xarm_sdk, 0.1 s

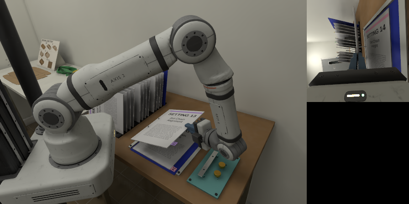R 476 127 104, -36 90 -24, 17 -19 -97, 3. Base. Camera 280 -510 609, 8 87 -49, 99 -14 -8
arm.set_servo_cartesian([476.5, 127.2, 104.3, -104.2, -4.7, 23.3])
arm.set_gripper_position(26)
base.move(0.0, 0.0, 0.0)

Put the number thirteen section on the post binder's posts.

arm.set_servo_cartesian([476.4, 128.0, 78.3, -103.9, -4.6, 23.2])
arm.set_gripper_position(3)
base.move(0.3, 0.0, 0.0)
